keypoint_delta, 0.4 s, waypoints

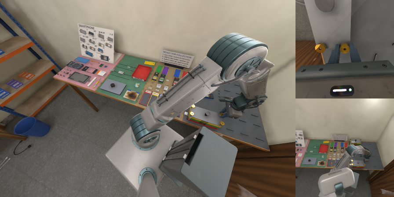R 494 606 262, 0 100 1, 28 -1 96, 24. Base. Head -51 57. Camera 691, 0 84 54, 100 0 0

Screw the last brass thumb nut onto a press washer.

R500500500494499507506499492 B500500500
